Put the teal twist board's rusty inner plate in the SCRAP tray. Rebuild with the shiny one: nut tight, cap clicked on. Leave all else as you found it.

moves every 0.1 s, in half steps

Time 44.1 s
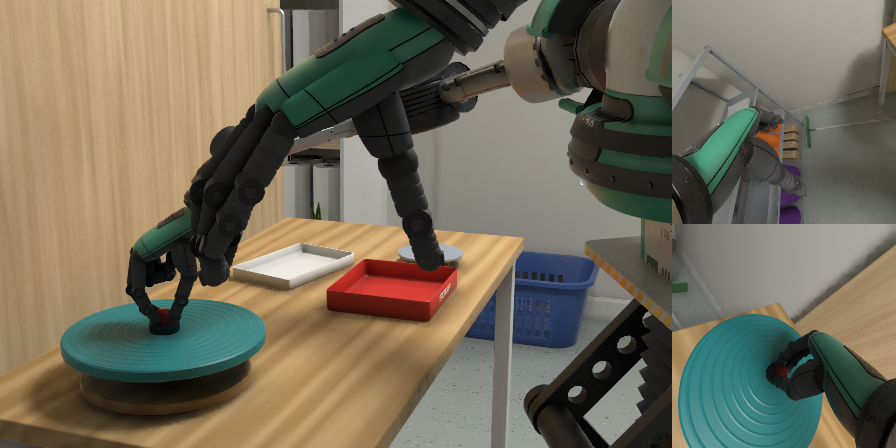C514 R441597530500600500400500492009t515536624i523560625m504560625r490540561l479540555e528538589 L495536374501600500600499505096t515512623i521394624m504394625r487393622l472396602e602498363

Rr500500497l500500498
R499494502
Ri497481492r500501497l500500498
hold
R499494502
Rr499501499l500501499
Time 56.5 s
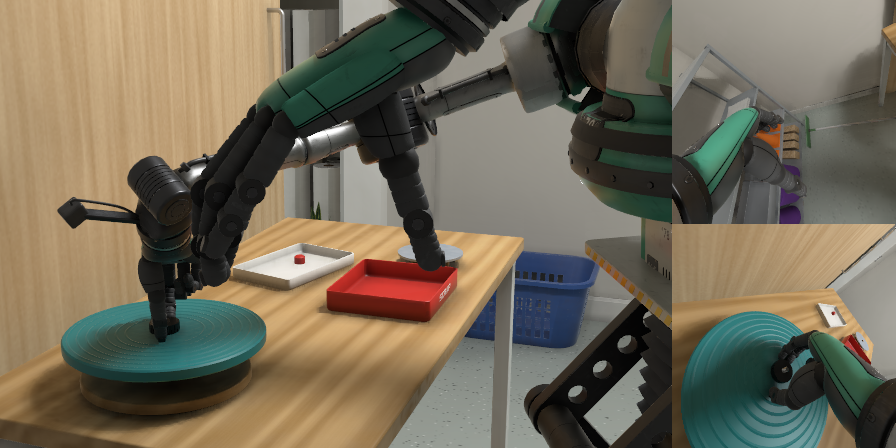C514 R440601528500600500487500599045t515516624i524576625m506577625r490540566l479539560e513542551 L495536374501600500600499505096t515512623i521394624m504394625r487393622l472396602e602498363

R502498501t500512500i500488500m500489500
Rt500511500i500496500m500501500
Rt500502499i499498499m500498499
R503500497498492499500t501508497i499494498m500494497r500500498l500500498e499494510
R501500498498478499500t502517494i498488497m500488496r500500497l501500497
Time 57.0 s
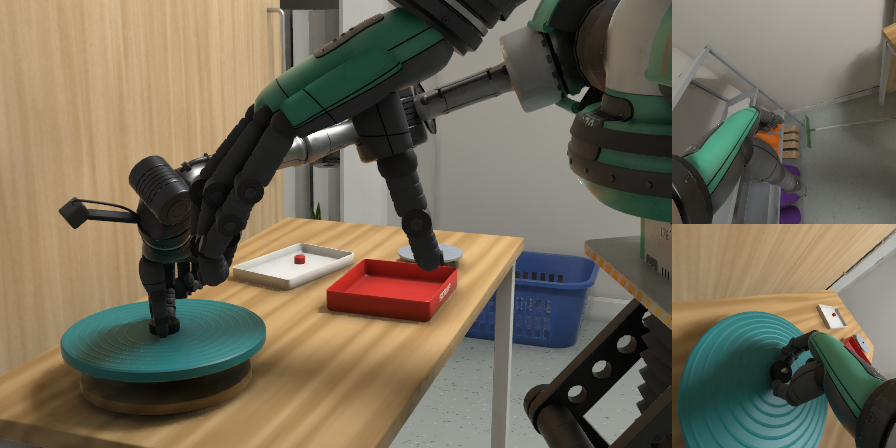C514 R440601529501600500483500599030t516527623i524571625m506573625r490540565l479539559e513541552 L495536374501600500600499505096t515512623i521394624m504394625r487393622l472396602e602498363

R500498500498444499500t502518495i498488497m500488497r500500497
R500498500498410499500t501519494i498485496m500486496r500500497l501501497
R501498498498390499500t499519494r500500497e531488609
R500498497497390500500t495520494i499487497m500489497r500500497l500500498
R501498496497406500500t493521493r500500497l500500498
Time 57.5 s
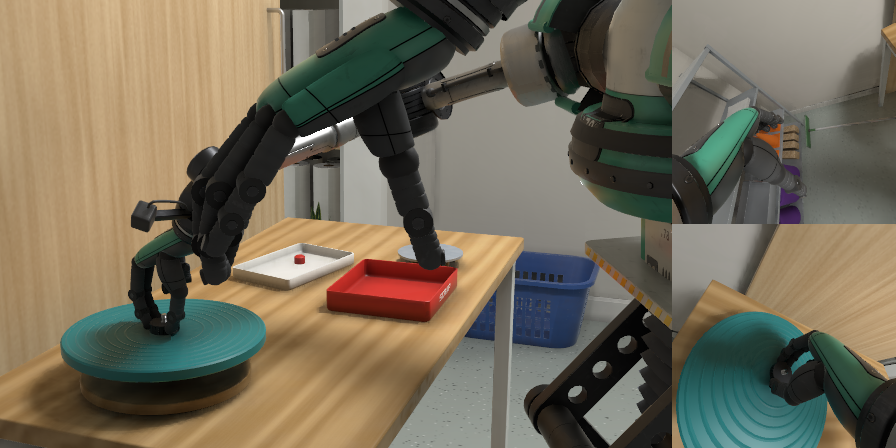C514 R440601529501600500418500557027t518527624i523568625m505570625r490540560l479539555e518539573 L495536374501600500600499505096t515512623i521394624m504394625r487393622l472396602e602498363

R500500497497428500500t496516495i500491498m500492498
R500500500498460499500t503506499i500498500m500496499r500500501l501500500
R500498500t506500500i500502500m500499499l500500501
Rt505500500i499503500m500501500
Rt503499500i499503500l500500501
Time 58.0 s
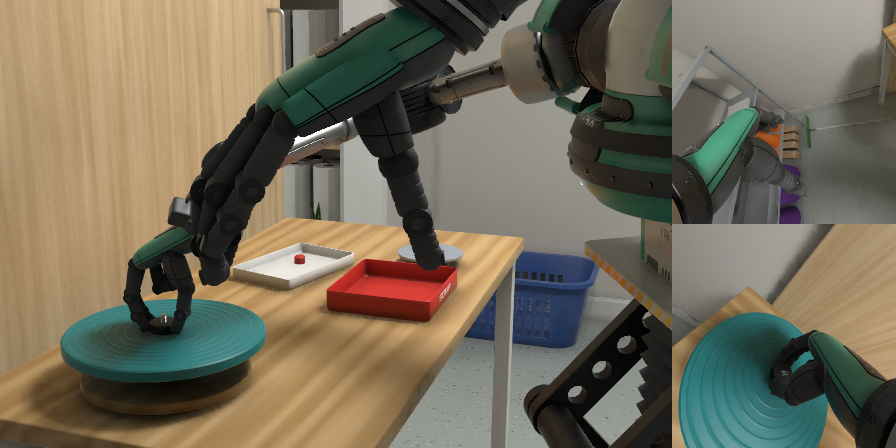C514 R440600529501600500406501535030t520525624i523570625m505572625r491540560l479540555e522538581 L495536374501600500600499505096t515512623i521394624m504394625r487393622l472396602e602498363

Rt501498500i500503500m500502500
Rt500494500i500506500m500505500r500500501l501500501
Rt497493500m501506499r500500502l500500502
Rt496494500i500504500m501503500r499501503l500499502
Rt496496500r499501503l500500502
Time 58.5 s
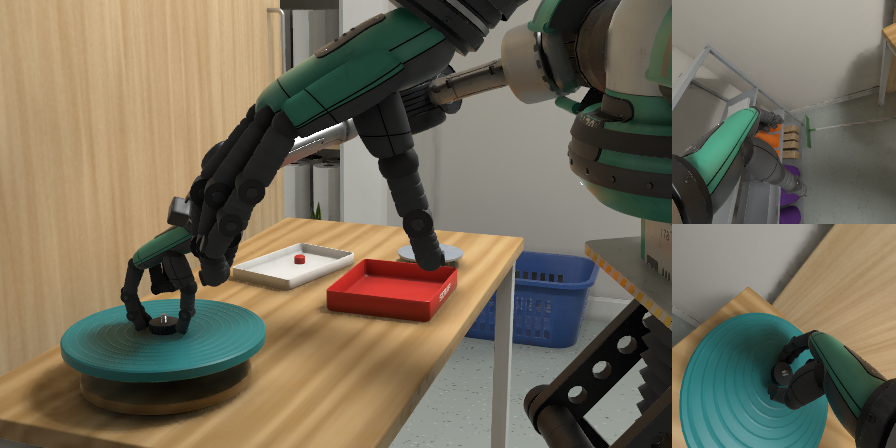C514 R440600528501600500406501535044t517518624i523577625m506577625r490540563l479539557e522538581 L495536374501600500600499505096t515512623i521394624m504394625r487393622l472396602e602498363

Ri501501500r500500502l500500502
Rr500500502
Rl500500502
Rr500500501
hold
Rt499500500
hold
R499500502
R493500505
R488500514
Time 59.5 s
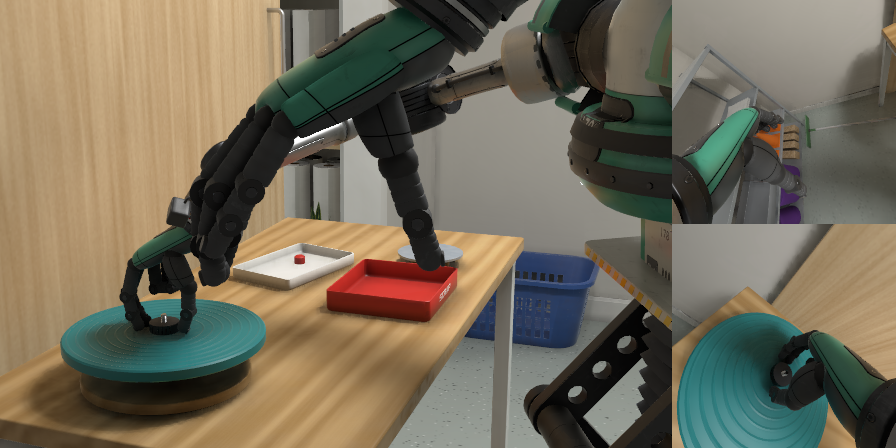C514 R439600529501600500406501535046t515516624i524577625m506577625r490540566l478539560e522538581 L495536374501600500600499505096t515512623i521394624m504394625r487393622l472396602e602498363

R486498530e505492509
R487500544e509488518
R473500545t499502500
R457500532t498507500
R448500503t500509500
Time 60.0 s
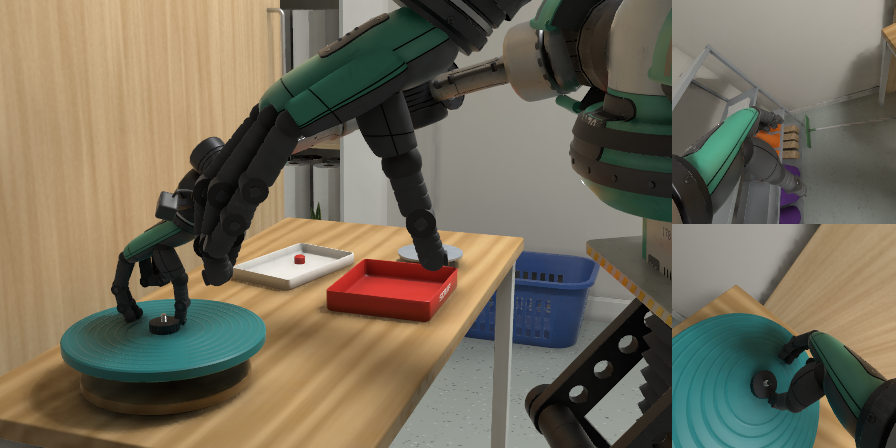C514 R434600537501600500406501535053t511509624i524577625m506577625r490540566l478539560e522537582 L495536374501600500600499505096t515512623i521394624m504394625r487393622l472396602e602498363

R452500476t504511500
R473500451t506509500
R498500441t508504501
R526500451t508498501
R546500470t506494501
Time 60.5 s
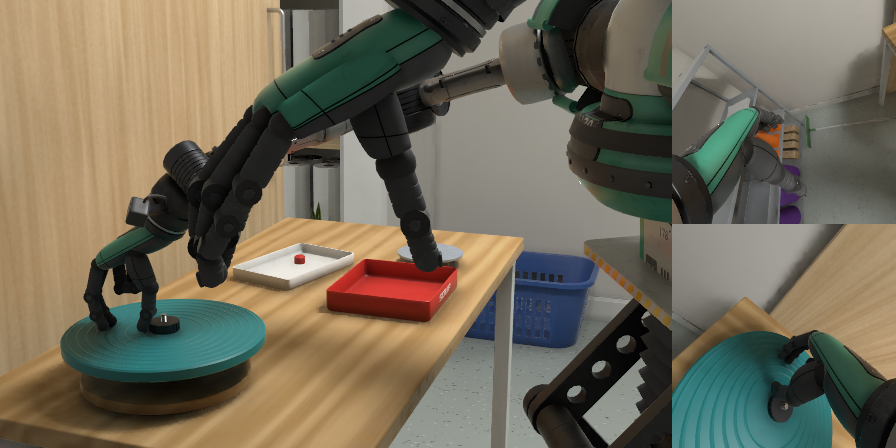C514 R429600528501600500406501535039t516523624i524577625m506577625r490540566l478539560e518538573 L494536374501600500600499505096t515512623i521394624m504394625r487393622l472396602e602498363

R550498503t500495500e517496535
R545500524t497495500e524494543
R524500543500500500500t496496500e523492541
R502500554t494497500e518492531
R476500548t494501500
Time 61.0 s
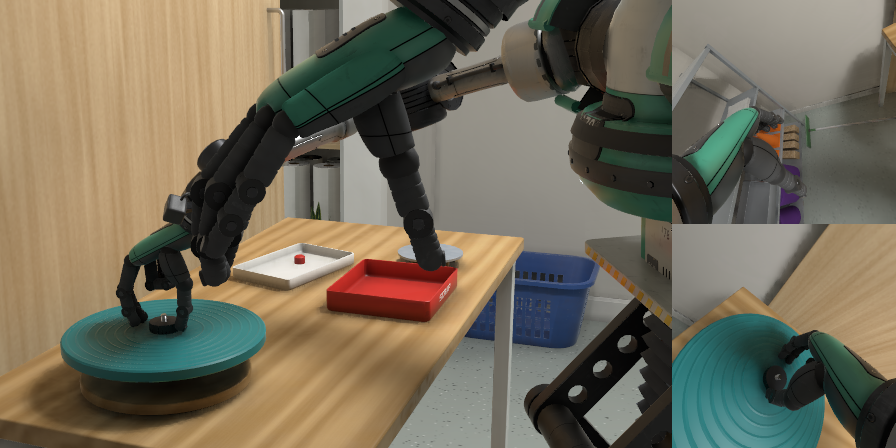C514 R438600533500600500406500535051t518511624i524577625m506577625r490540566l478539560e523537582 L495536374501600500600499505096t515512623i521394624m504394625r487393622l472396602e602498363

R455500532t495505500
R446500502t497508500
R451500474t502509500
R472498453t505508500
R496498442t509504500
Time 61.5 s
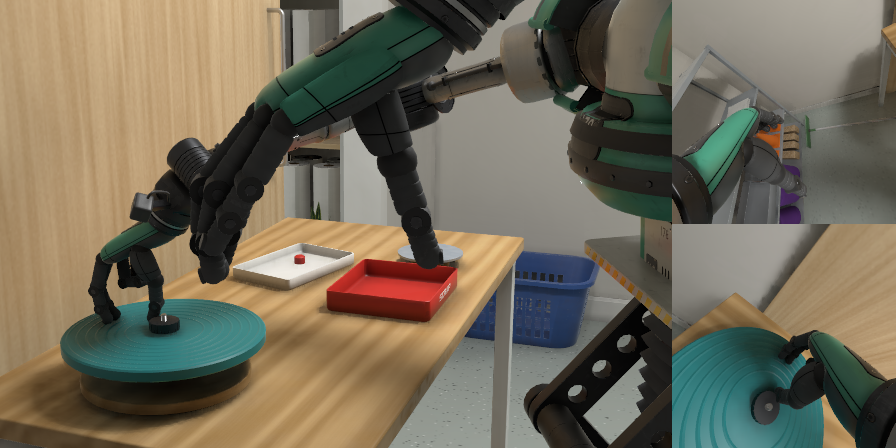C514 R428600534501600500406501535040t507522623i524577625m506577625r490540566l478539560e519537576 L494536374501600500600499505096t515512623i521394624m504394625r487393622l472396602e602498363

R526498451t509498501
R545500468t507493501
R552500500t504491501e517494535
R546502526t500490501e522492542
R522500545t499493501
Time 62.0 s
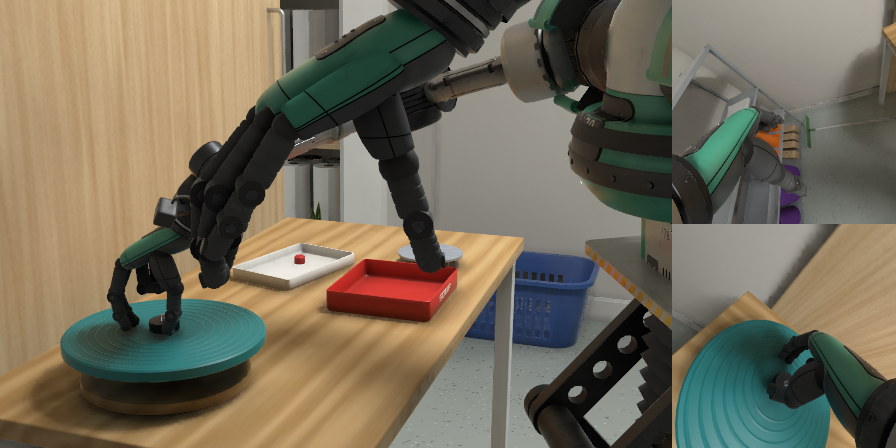C514 R437600528500600500406500535045t521517624i524577625m506577625r490540566l478539560e521537579 L495536374501600500600499505096t515512623i521394624m504394625r487393622l472396602e602498363

R500500552t495496501
R476500545t494499500
R456500531t494504500
R446500502t496508499
R450498476t501511500
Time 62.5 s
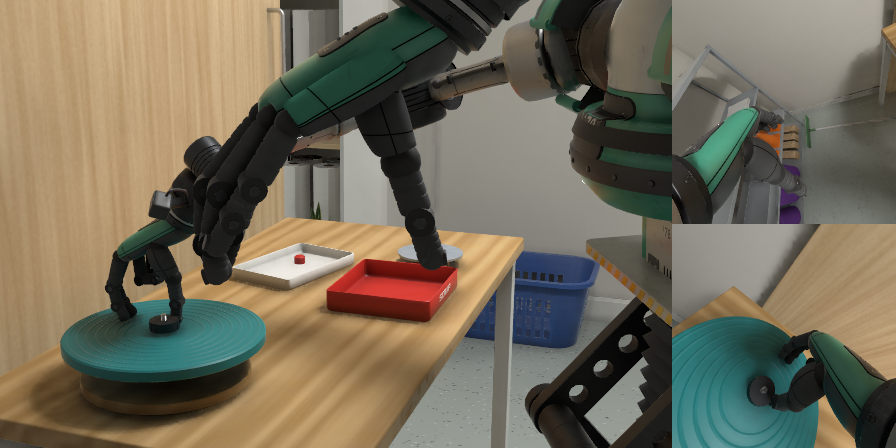C514 R432600537501600500406501535054t509508624i524577625m506577625r490540566l478539560e521537580 L495536374501600500600499505096t515512623i521394624m504394625r487393622l472396602e602498363

R470498451t506512500
R493498440t511508501
R524500447t512500501
R544500466t509493501e505500512
R551500498t504491501e516496534
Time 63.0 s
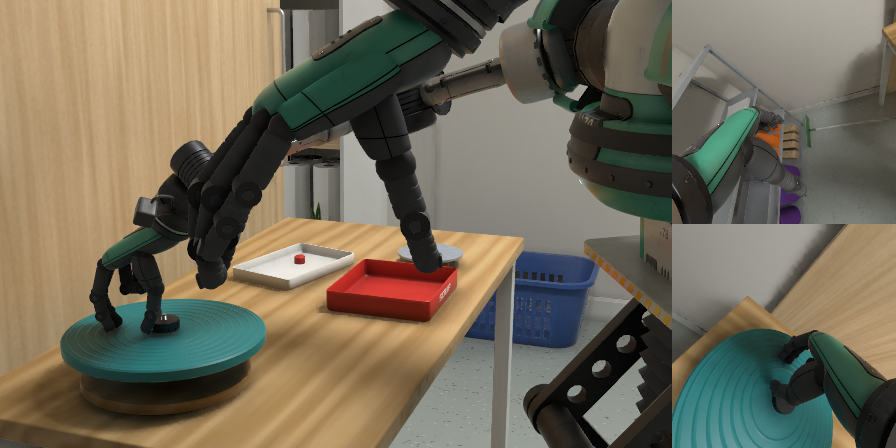C514 R432600527501600500406501535038t519524624i524577625m506577625r490540566l478539560e519538575 L494536373501600500600499505096t515512623i521394624m504394625r487393622l472396602e602498363

R545498524t500492501
R522498545t497496500
R500500552t494498500
R473500545t493501500
R454500530t493505500
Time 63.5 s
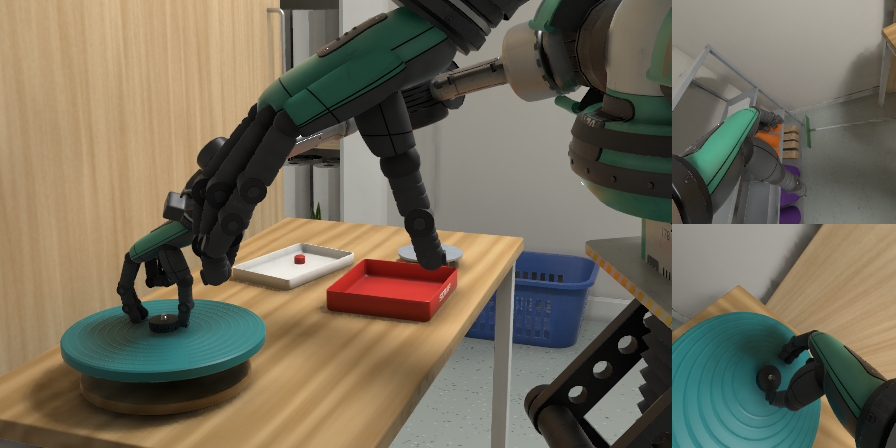C514 R436600536501600500406501535053t515509625i524577625m506577625r490540566l478539560e523537583 L495536374501600500600499505096t515512623i521394624m504394625r487393622l472396602e602498363

R446498502t497508499
R451498474t502510499
R470498451t505509500
R495498441t509504501
R525498448t509498501e495498491
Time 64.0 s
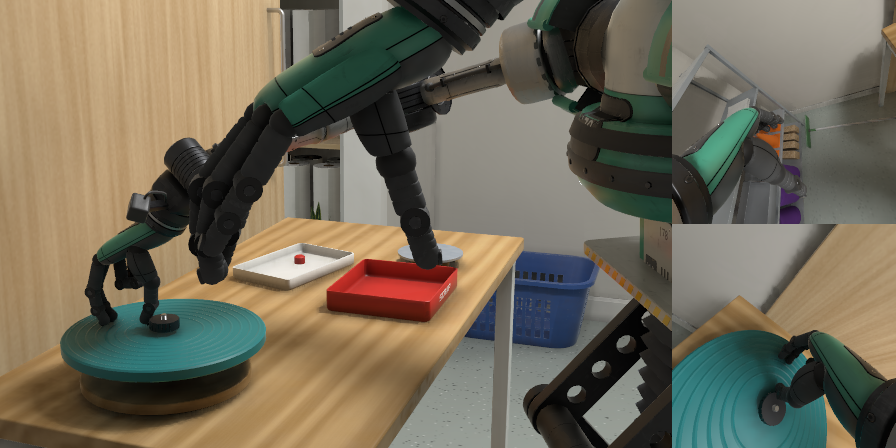C514 R428600531501600500406501535036t510526623i524577625m506577625r490540566l478539560e518537574 L494536374501600500600499505096t515512623i521394624m504394625r487393622l472396602e602498363

R545500468t508492502
R551500498t504490502
R545500524t500489501
R522498545t498495500
R500500552t495497500
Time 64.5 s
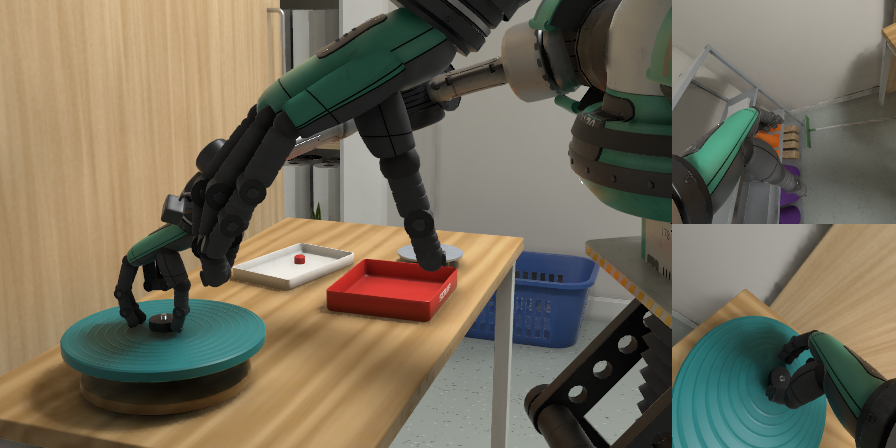C514 R438600531500600500406500535048t520514625i524577625m506577625r490540566l478539560e522537581 L495536374501600500600499505096t515512623i521394624m504394625r487393622l472396602e602498363

R472500542t495501500
R453500528t495504500
R446498502t497508499
R451498474t502511500
R470498451t506510500e473498454
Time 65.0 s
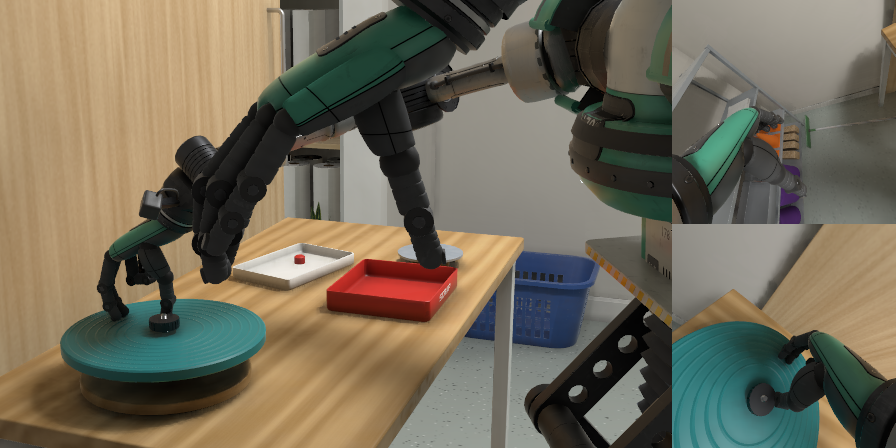C514 R429600536501600500406501535047t506515623i524577625m506577625r490540566l478539560e520537578 L495536374501600500600499505096t515512623i521394624m504394625r487393622l472396602e602498363

R495498441t510506500e481498466
R524498447t510498501e495500491
R545500465t508493501
R559500495t504490502
R561500517t500491501
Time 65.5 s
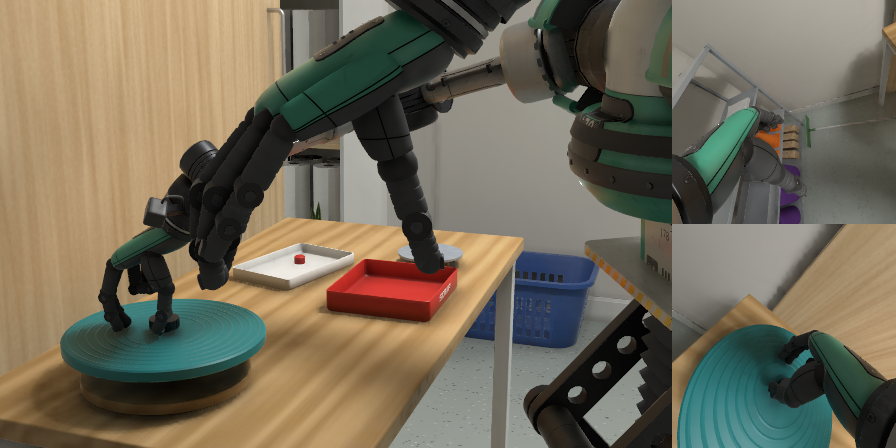C514 R435600527501600500406500535042t519520624i524577625m506577625r490540566l478539560e520537577 L495536373501600501600499505096t515512623i521394624m504394625r487393622l472396602e602498363

R539498519t497496500
Rt496499500
hold
hold
hold
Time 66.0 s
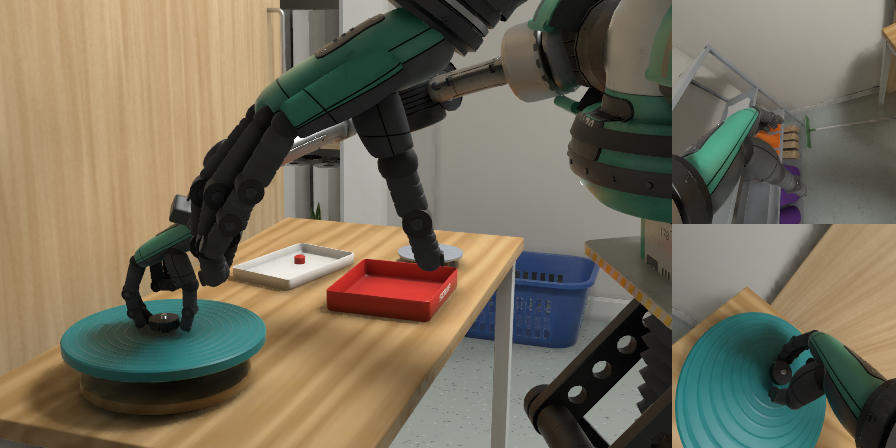C514 R440600529500600500406500535046t516516624i524577625m506577625r490540566l478539560e522537582 L495536374501600500600499505096t515512623i521394624m504394625r487393622l472396602e602498363

R502498501
Rt500503500i500498500m500497500
R500500500t500509500i500492500m500492500
R498500496t499512500i500488500m500488500
Rt500501500i499500500m500499500
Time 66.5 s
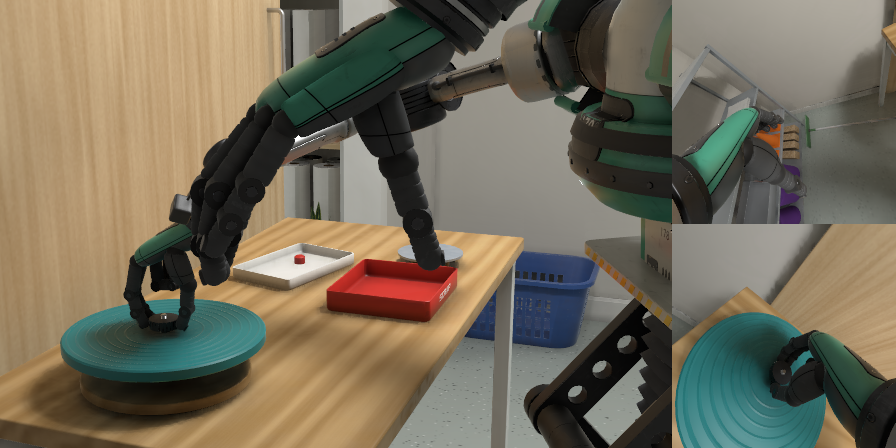C514 R440600529501600500406501535032t515523625i524570625m506570626r490540566l478539560e522537582 L495536374501600500600499505096t515512623i521394624m504394625r487393622l472396602e602498363

R500500497500498500500t501506499i499500500m500498499r500500499l501500499
R501500498500492500500t502513497i499497499m500495498r500500497l501500497
R500500500500480500500t502516495i500493498m500492497
R500500500498448499500t501515496r500500497l501500497
R498500499498418499500t500511498i500495499m500492498r500500497e523480541
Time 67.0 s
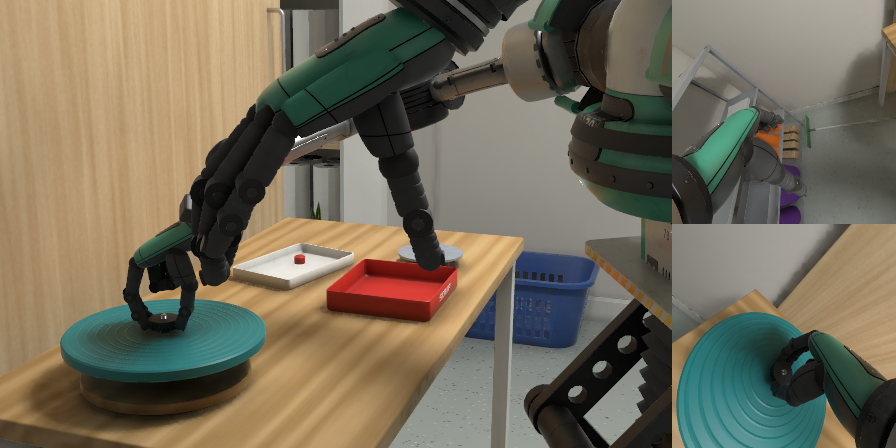C514 R440600529501600500402501519030t516525624i524569625m506570625r490540562l479539557e524537584 L495536374501600500600499505096t515512623i521394624m504394625r487393622l472396602e602498363

R500500500498402499500l501500498
R501502498497402500500t501514497i499495499m500492498r500500497l500500498e515476526
R501502498496408499500t502517496i499495499m500492498l500500498
R500500500496416499500t503518495i499495499m500491497r500501497l500500498
R500502500498418499500l500501498
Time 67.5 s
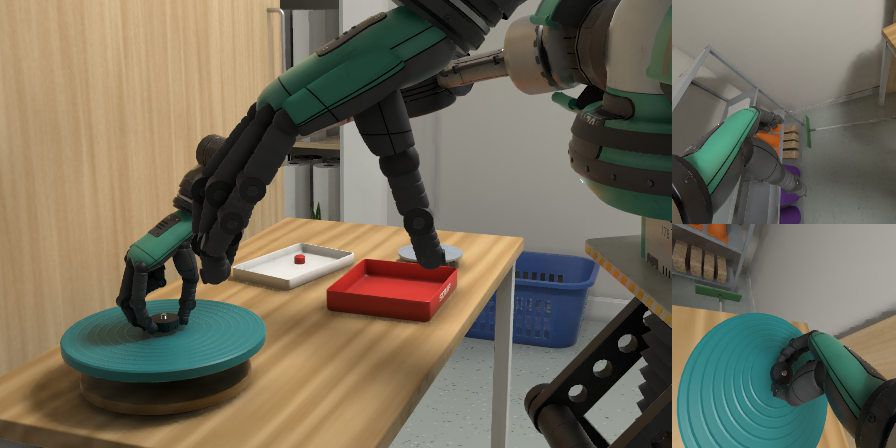C514 R440600529501600500419501442030t515524624i523568625m506569625r490540558l479539553e527532589 L495536374501600500600499505096t515512623i521394624m504394625r487393622l472396602e602498363

R500500497498418499500
R500500497498416499500m500492498r499501499l500501499
R501500496497424500500
R501500496497436500500
R501496496498460499500t500518496r500501499l500501499
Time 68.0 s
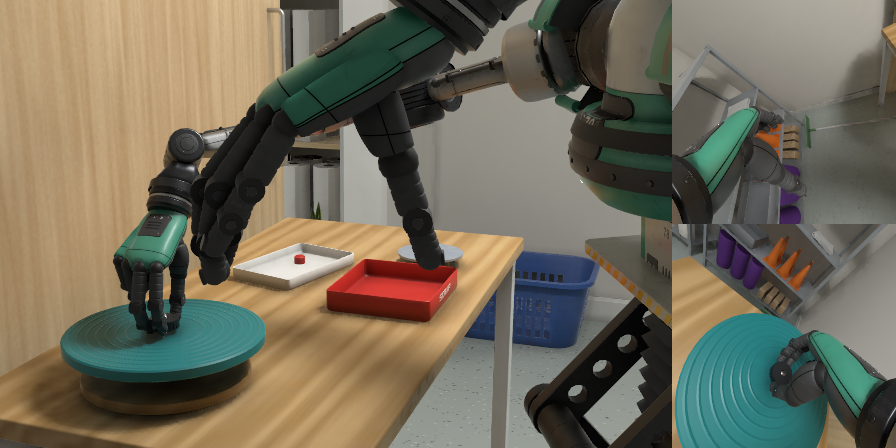C514 R440600530500600500471500404030t517523624i523568625m506569625r490542557l478541552e521537580 L495536374501600500600499505096t515512623i521394624m504394625r487393622l472396602e602498363

R501492496
R501490496
hold
hold
R501490498
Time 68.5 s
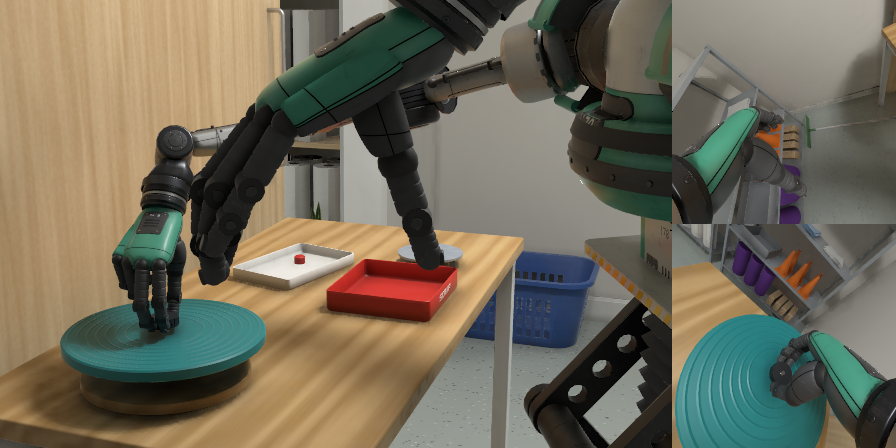C514 R440599529500600500478500402030t516523624i523568625m506569625r490542556l478542551e520537578 L495536374501600500600499505096t515512623i521394624m504394625r487393622l472396602e602498363

R501484498
R500476500
R502470501
R506468515501508498500e509480526
R514470536501518498500t499515496i500496499m500493497r500501500
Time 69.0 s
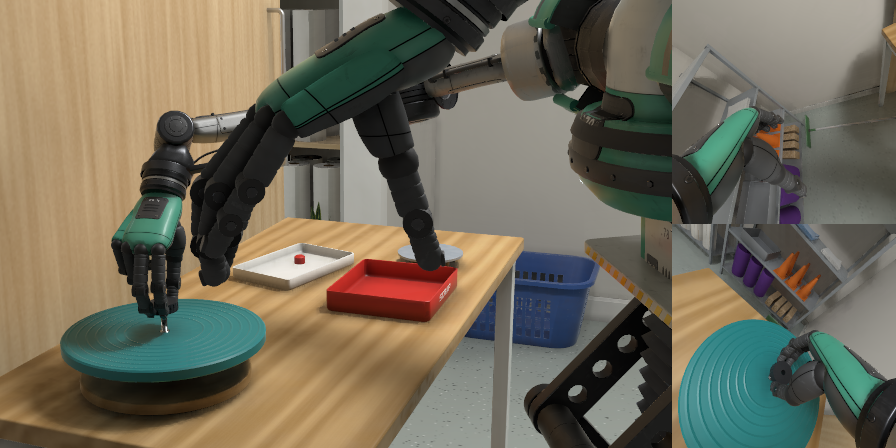C514 R440593530500600500477500403030t516524624i523569625m506570625r490542556l478542551e521534580 L495536374501600500600499505096t515512623i521394624m504394625r487393622l472396602e602498363

R528480578501534498500t499512497i500497499m500494498
R541488610500544500500m500493498
R548498632500550500500t500513497i499495499m500492497
R550500631500552500500t501515496i499494499m500491497e594472581
R548498629501552498500t501517496i499493499m500490497
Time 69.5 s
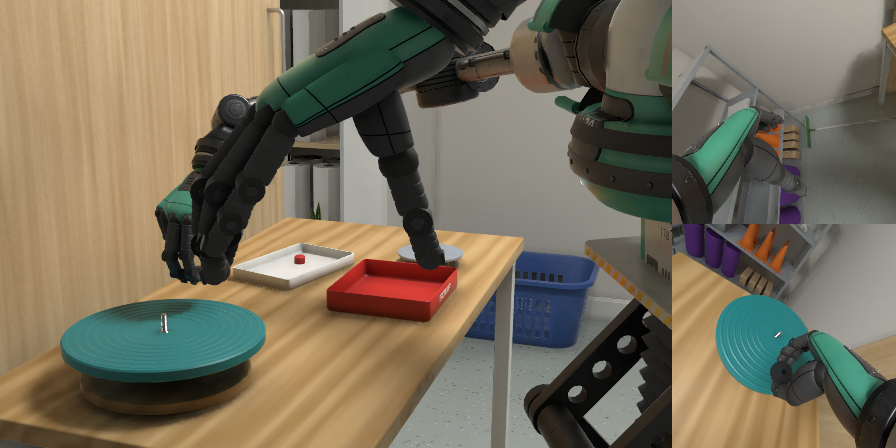C514 R450591557500600500442500418030t515525624i524569625m506570625r490543556l478542551e540529602 L495536374501600500600499505096t515512623i521394624m504394625r487393622l472396602e602498363

R548498626501550498500
R547500628501550498500
R545500629500550500500
R547498631500552500500
R548500629501552498500t502514497i499495499m499491497
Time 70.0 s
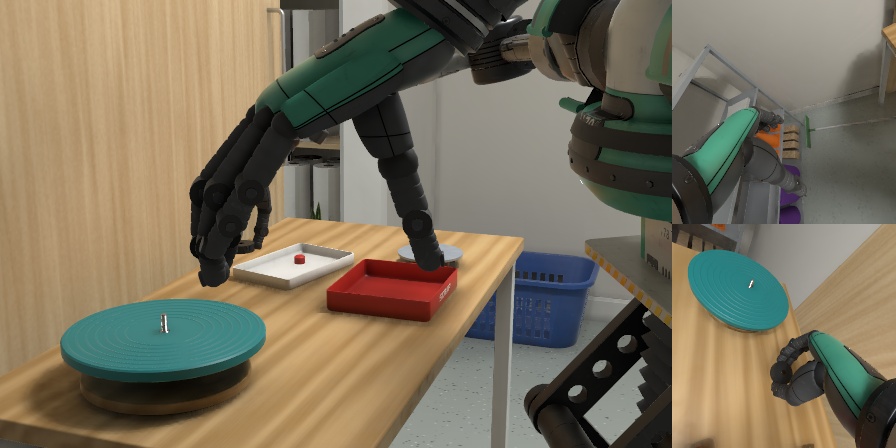C514 R461590590500600499412500452030t515525624i524569625m507570625r490543556l478542551e561522613 L495536374501600500600499505096t515512623i521394624m504394625r487393622l472396602e602498363

R547500628501550498500t502512497i499496499m499492497
R547500628503550500500t501511497
R548500629503550500500m500493498
R548498629503550500500
R548500629501552498500
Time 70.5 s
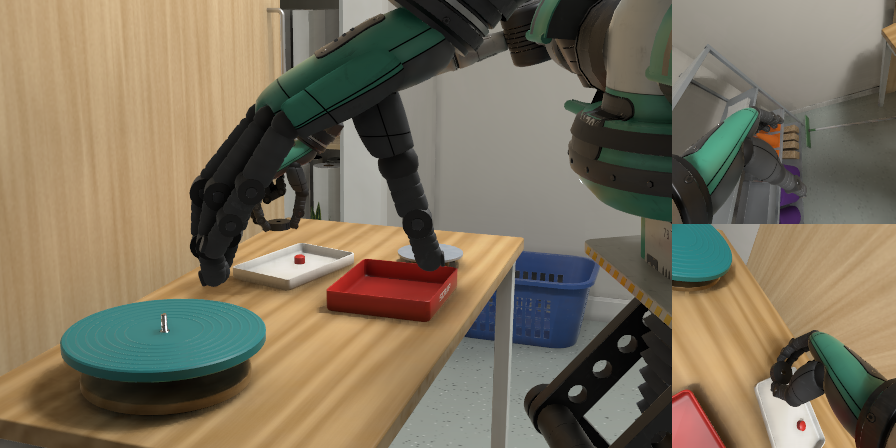C514 R473590623501600500400501494030t516524624i523569625m506570625r490543556l478542551e575515616 L495536374501600500600499505096t515512623i521394624m504394625r487393622l472396602e602498363

R545498629501552498500
R547500628503552500500t501513497m500492498e519496503
R545504627502550501500
R543532614502550501500t501514497i499494499
R535560595503548500500t501516497m500491497
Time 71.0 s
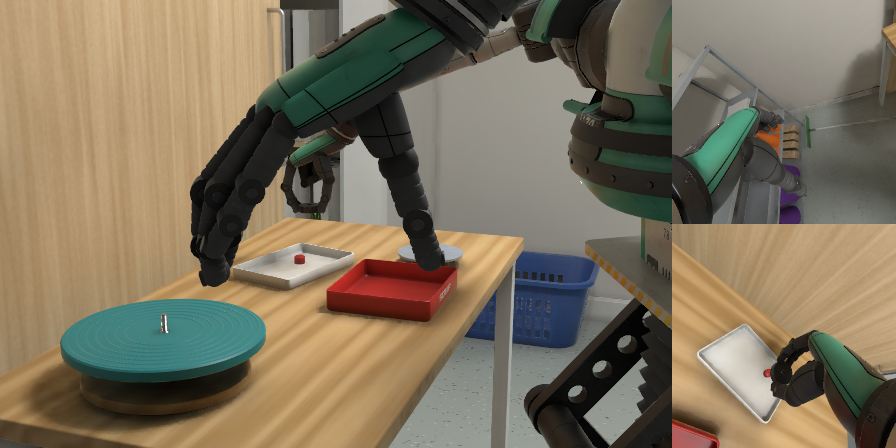C514 R485593655500600499408501539030t516524624i523569625m506570625r490543556l478542551e579514616 L495536374501600500600499505096t515512623i521394624m504394625r487393622l472396602e602498363

R521568556503538500500t501517496i499493499m500490497
R508558522503526500500
R500538503501516498500i499493498
R501520498501508498500
R501508498t500511498i500496499m500493498
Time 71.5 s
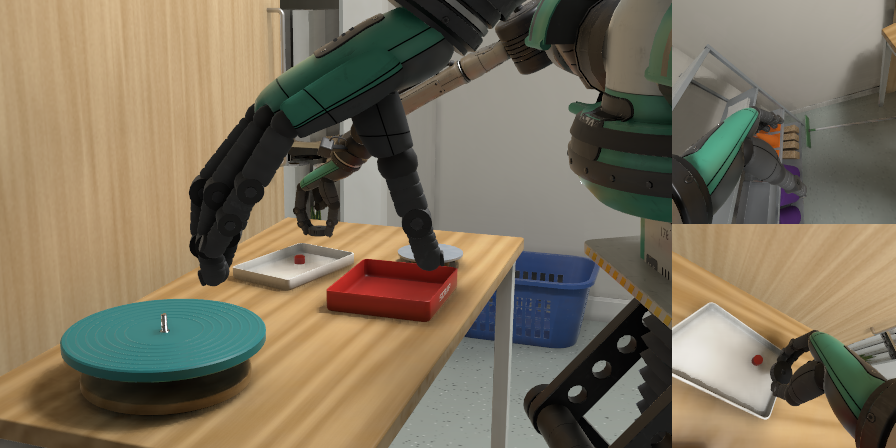C514 R487605663501600499419501558030t516525624i523569625m506570625r490543556l478542551e574517616 L495536374501600500600499505096t515512623i521394624m504394625r487393622l472396602e602498363

hold
hold
Rt501512497
hold
hold
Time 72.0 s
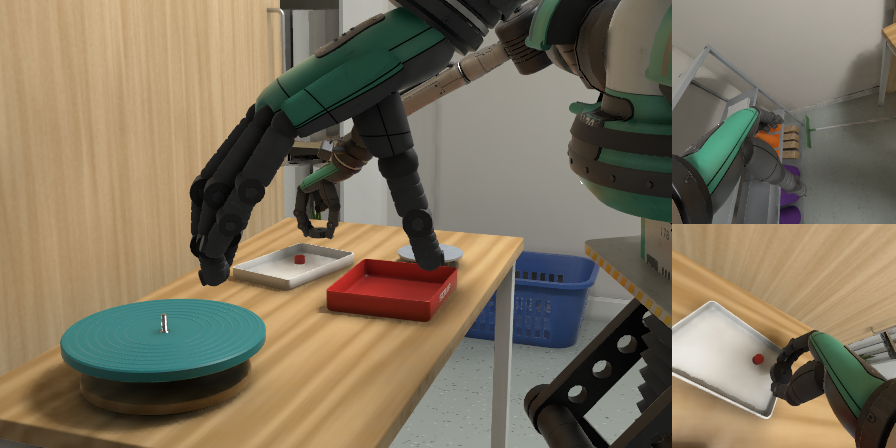C514 R487605663501600500419501558030t515524624i524569625m506570625r490543556l478542551e574517616 L495536374501600500600499505096t515512623i521394624m504394625r487393622l472396602e602498363

hold
R499518502
R496538502500502500500
R496546502
R499538502
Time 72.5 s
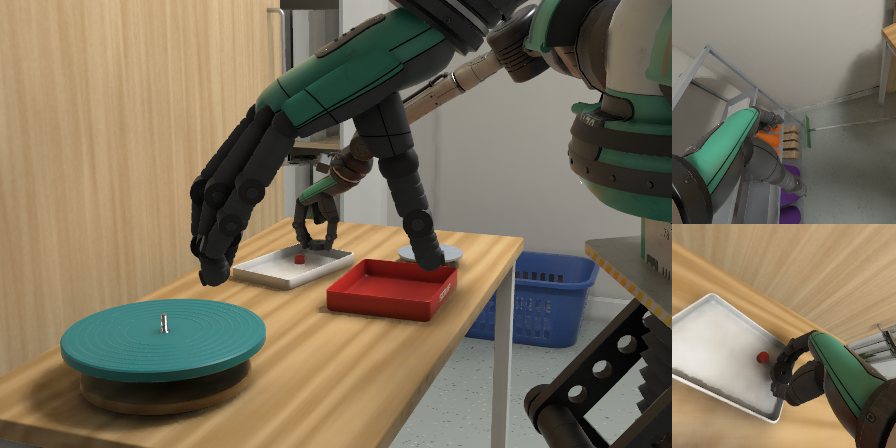C514 R487612663501600500419501559030t515524624i524569625m506570625r490543556l478542551e571520615 L495536374501600500600499505096t515512623i521394624m504394625r487393622l472396602e602498363

R502526501
R501514498t500509498i499497499m500494498
R500506500t500503500i500499500m500498500
Rt500499500i500501500m500501500
Rt500499500i500501500m500501500
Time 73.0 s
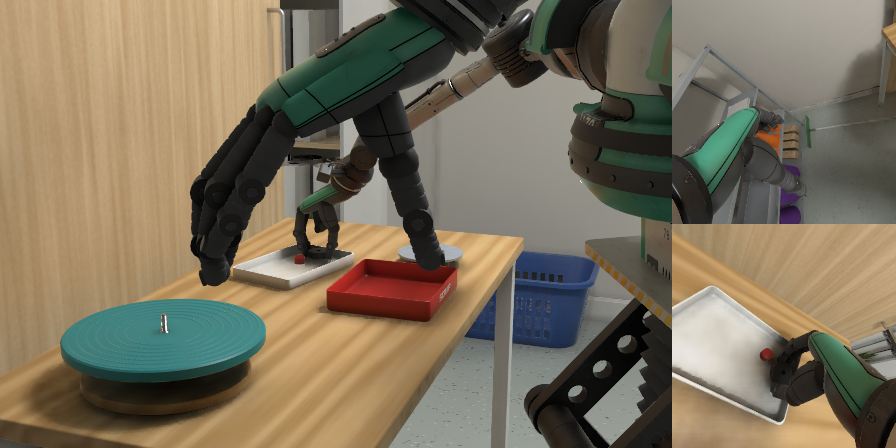C514 R487615663501600500419501559033t515522625i524570625m506571626r490543556l478542551e569522615 L495536374501600500600499505096t515512623i521394624m504394625r487393622l472396602e602498363

R500500500t500499500i500502500m500502500
Rt500498500i500503500m500502500
Rt500495500i500506500m500505500r500499501l500499501
Rt500495500r500500503
Rt500496500r500499504l501498505
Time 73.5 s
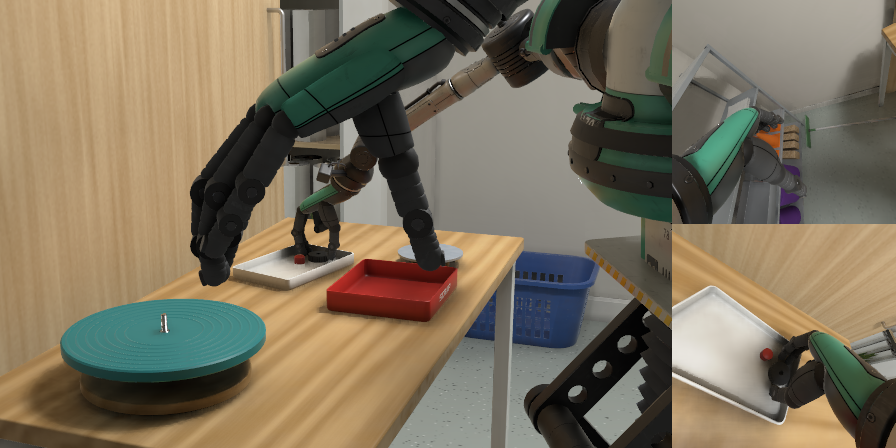C514 R487615663501600500419501559044t515518625i524576625m506577626r490543558l478541552e569522615 L495536374501600500600499505096t515512623i521394624m504394625r487393622l472396602e602498363

Rr500497505l501499504
Ri500501500r500497504l501498504 Lm500503500
Rr500498503l500500504 Li498500500m500520498r500513502l500503502
Rr500500502 Li496500500m500547483r500540494l502524507
Rr500500502l500500502 Li495500500m502554459r502560468l506556494
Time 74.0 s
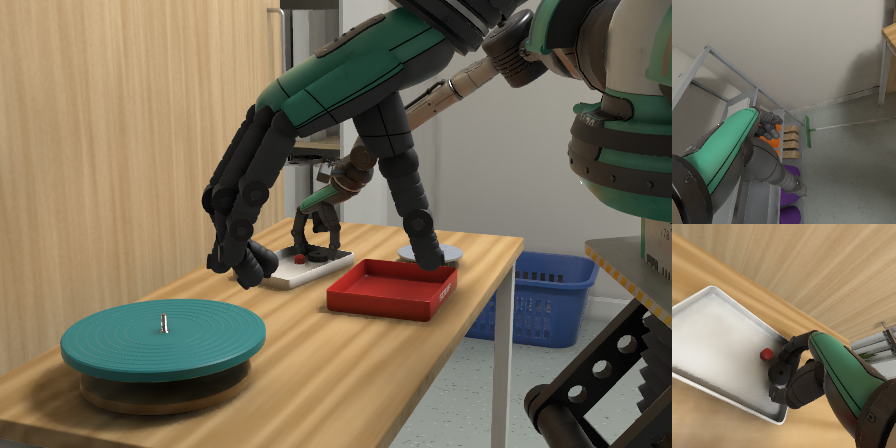C514 R487615663501600500419501559046t515516625i524577625m506577626r490540564l478539559e569522615 L495536374501600500600499505083t515512623i518395624m504433614r487425619l473414609e602498363

Lm503536455r503548450l507559464
Rr500500502 Li498500500m502513470r502521455l504534454
Rr500501501 Lr501504477l501506469
Rr500501501 Lr500500493l500499488
Rm500501499 Lt500499500i500501500m500500499r500500498l501500495
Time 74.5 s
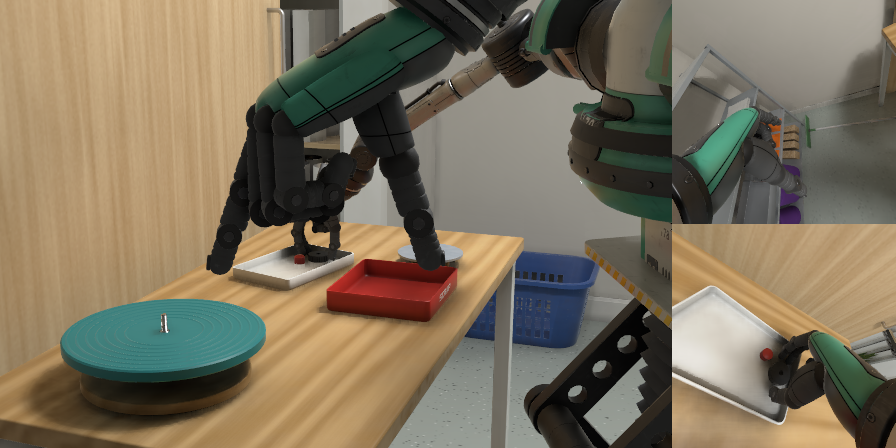C514 R487615663501600500419501559046t515516625i524577625m506577626r490540566l478539559e569522615 L495536374501600500600499505072t515512623i515395624m506456575r490460567l478461562e602498363

R500482500500498500500t500494500i500506500m500507499 L494506513t500494502i500507502
R498458499499494502500t500488500i500512500m500512500 L486514532t500491501i500509501l500500499
R493424489499490502500t500484500i500515500m500515500 L474530562502500501500i500508501
R487398476497486500500 L462542588t500495500
R471406444497482500500i500505500 L455550606503500500500i500503500
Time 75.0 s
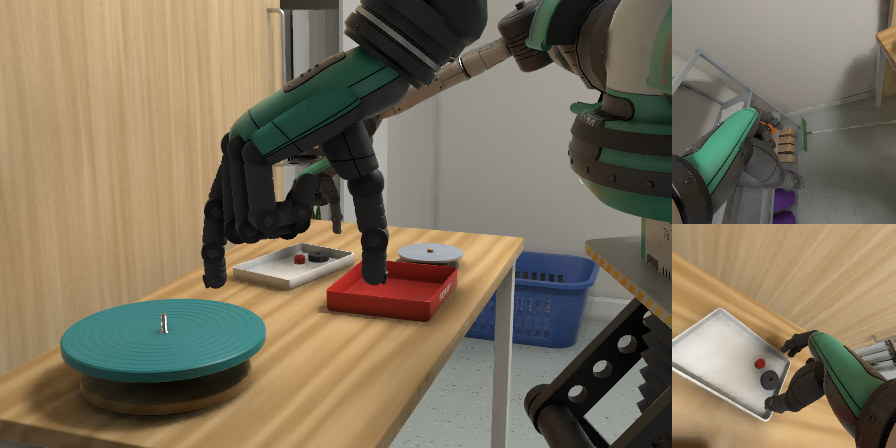C514 R485599660500600499415500553078t515500625i524593625m506593625r490540566l478539559e575516616 L489543388500600501600500505057t515502624i515405625m506456575r490460566l478461560e595502361

R452440410496480502500 L451552611503500500500t500493501i500509501m500500498r500500498l501500498
R439476383496480502500 L450552609t500499500i499500500m500500499r500500499l501500500
R435492378496482502500 L450552609503500503500i500497500e390608520
R437498376497482500500 L451550611m500500501r500500501
R438500378497482500500 L454550610
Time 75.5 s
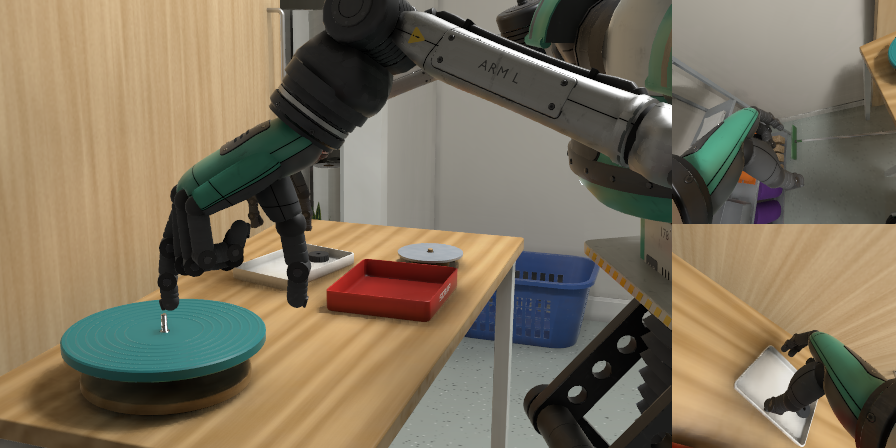C514 R470594630499600497407501537080t515499625i524594625m506594625r490540566l478539559e574516616 L476556416500600503600500505055t515501624i515406626m506456574r490460566l479461560e568528362

R437500376496480502500 L456552612502500501500
R437500376496480502500 L454552610
R437500376496482502500 L453552612503500503500
R438498378496482502500e440526484 L451552611
R440498376496482502500e436520480 L453552609504502501500
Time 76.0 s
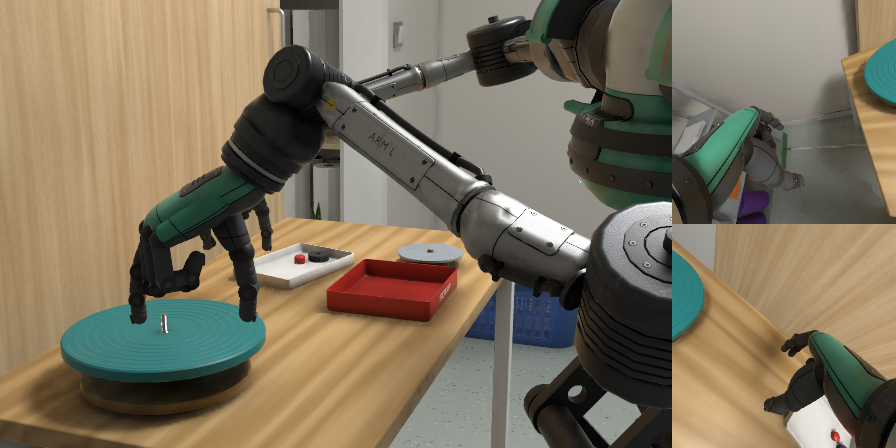C514 R455594599499600494402501522080t515499625i524594625m506594625r490540566l478539559e561523613 L464569445499600505600501505055t515501624i515406626m506456574r490460566l479461560e545545379

R438496378497480503500e432522475 L454550610
R438500378499480502500 L454552610
R438500378497482500500 L453552609503500503500
R449500399497486500500 L453554609
R464498428499490502500 L453552609e458510593
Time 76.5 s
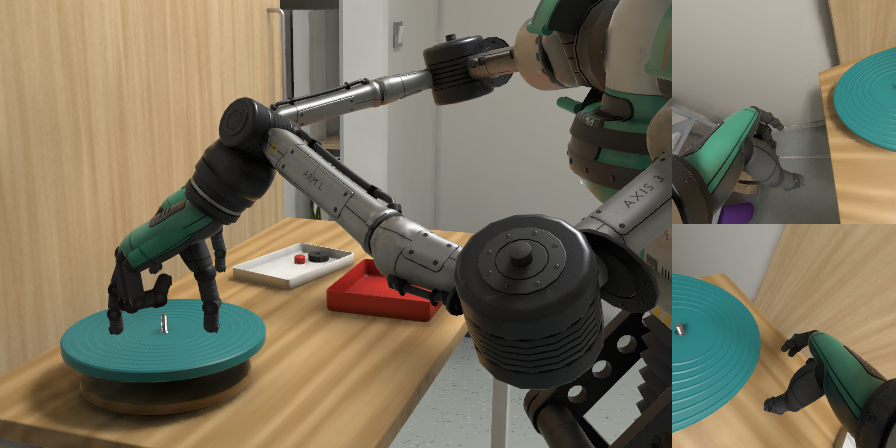C514 R440594570500600492400501507080t515499625i524594625m506594625r490540566l478539559e544529604 L452582473499600507600500504055t515501624i515406626m506456574r490460566l479461560e530552402

R479498459499494502500 L454550610503500503500e463504597
R491498479499496502500 L456552609e470500601
R496498492 L462544588
L473532563
L483518533
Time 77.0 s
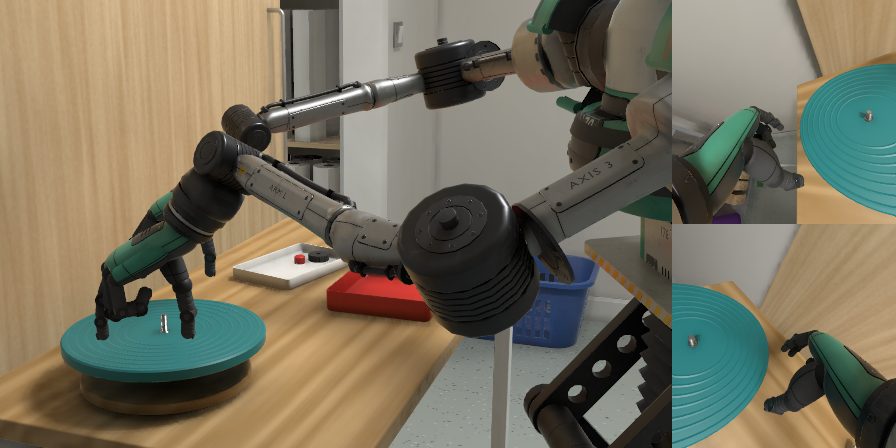C514 R438594566500600491400500504080t515499625i524594625m506594625r490540566l478539559e540531602 L442592496498600507600501504055t515501624i515406626m506456574r490460566l479461560e523552426

L490510515
L495504503
L499502502502500501500
hold
hold
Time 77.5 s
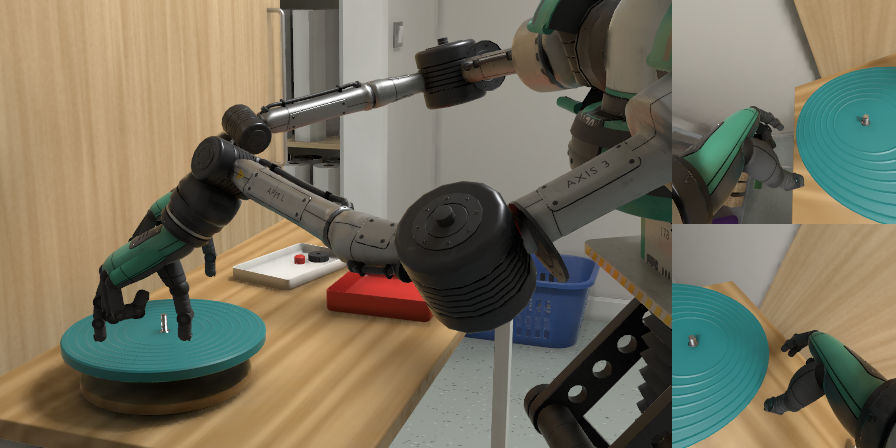C514 R438593565499600491400500504080t515499625i524594625m506594625r490540566l478539559e540531602 L441593497498600508600502504055t515501624i515406626m506456574r490460566l479461560e522552428

hold
hold
hold
L500498497
L501498496
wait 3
R503514497 L504514498
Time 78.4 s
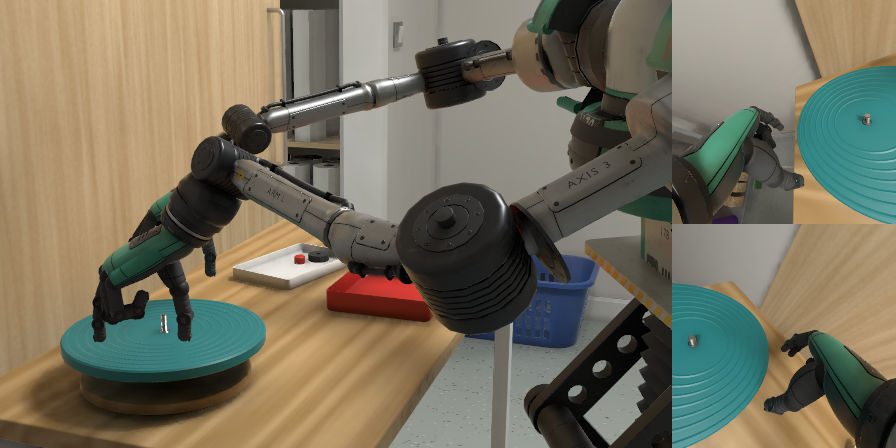C514 R438593565499600491400500504080t515499625i524594625m506594625r490540566l478539559e540531602 L441593496498600508600502504055t515501624i515406626m506456574r490460566l479461560e523552428

R504528495 L510530498
R505542494 L510544498
R504546495 L506548500
R503542497 L503544500
R501530498 L501534498
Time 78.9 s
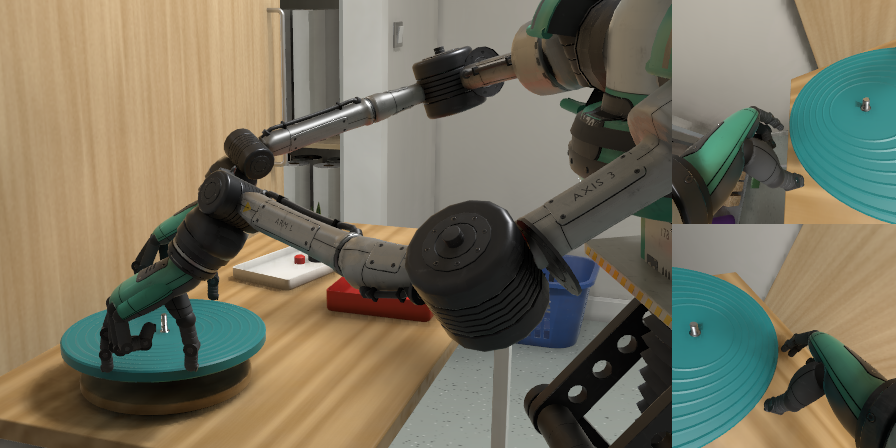C514 R439603564500600491400500504080t515499625i524594625m506594625r490540566l478539559e539534601 L443603496498600508600502504055t515501624i515406626m506456574r490460566l479461560e525556428

R500516500 L501520498
R500508500 L502510501
R501504496 L500502506
R502502488 L500500513
R501500480 L499498517
